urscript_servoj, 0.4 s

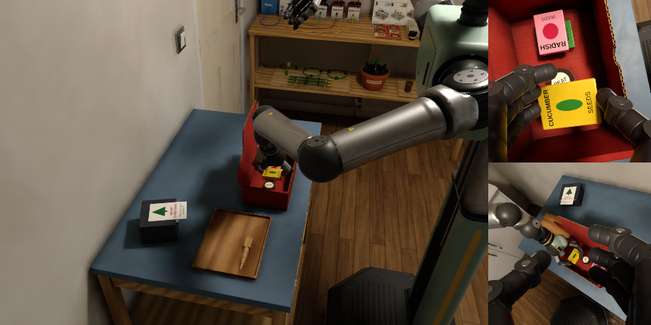R joints 139 70 -102 128 -53 20 -130, 501 -158 546, 49 60 -63, 55 -78 -31, 35, tips 0 -27 145, 23 26 146, 0 26 146, -23 26 146. L joints 74 33 -92 92 -57 3 128, 524 30 110, -3 -46 -88, -96 27 -11, 53, tips 0 35 145, 23 -21 145, 0 -35 147, -23 -35 147. Torso joints 856. Base. Camera 363 1121 977, 19 -77 -61, -97 -23 -1
servoj([2.4180, 1.2245, -1.7818, 2.2411, -0.9303, 0.3439, -2.2662]) # right
rq_move(184) # right
set_thumb([0.000, -0.027, 0.145]) # right
set_index([0.023, 0.026, 0.146]) # right
set_middle([0.000, 0.026, 0.146]) # right
set_ring([-0.023, 0.026, 0.146]) # right
servoj([1.2882, 0.5772, -1.6054, 1.6102, -0.9984, 0.0499, 2.2427]) # left
rq_move(149) # left
set_thumb([0.000, 0.035, 0.145]) # left
set_index([0.023, -0.021, 0.145]) # left
set_middle([0.000, -0.035, 0.147]) # left
set_ring([-0.023, -0.035, 0.147]) # left
set_torso([0.856])
set_base([0.000, 0.000, 0.0000])

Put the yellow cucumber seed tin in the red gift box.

servoj([2.3627, 1.2203, -1.7765, 2.2026, -0.9044, 0.3679, -2.0071]) # right
rq_move(183) # right
set_thumb([0.000, -0.028, 0.145]) # right
servoj([1.2181, 0.4672, -1.6707, 1.4313, -0.8915, 0.0531, 2.1534]) # left
rq_move(178) # left
set_thumb([0.000, 0.018, 0.142]) # left
set_index([0.023, -0.022, 0.145]) # left
set_middle([0.000, -0.023, 0.145]) # left
set_ring([-0.023, -0.019, 0.144]) # left
set_base([0.000, 0.000, -0.0002])
